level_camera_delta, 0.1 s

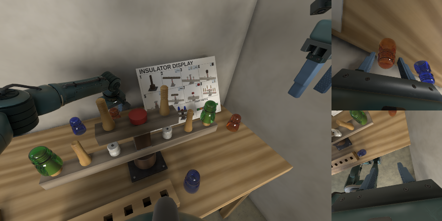R 298 157 257, 0 100 1, 97 0 24, 59. L -260 468 544, -23 95 24, -72 0 -70, 63. Base. Head 0 40. Camera 533, 0 64 76, 100 0 0

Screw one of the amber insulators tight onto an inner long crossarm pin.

L501499500500500500460 B500500500 E501501
